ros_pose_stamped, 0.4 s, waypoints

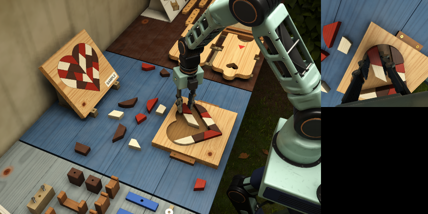R 437 -129 857, 1 0 -100, -70 -71 0, 31. Base. Camera 174 709 1735, 28 -64 -71, -91 -41 1
pose: {position: {x: 0.4368, y: -0.1295, z: 0.8571}, orientation: {x: 0.925, y: -0.380, z: 0.004, w: 0.000}}
gripper: {position: 0.0307}
base: {forward: 0.0000, left: 0.0000, turn_left: 0.000}

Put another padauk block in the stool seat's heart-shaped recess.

pose: {position: {x: 0.4362, y: -0.1298, z: 0.8507}, orientation: {x: 0.925, y: -0.381, z: 0.004, w: 0.000}}
gripper: {position: 0.0249}
base: {forward: -0.0002, left: -0.0001, turn_left: 0.000}
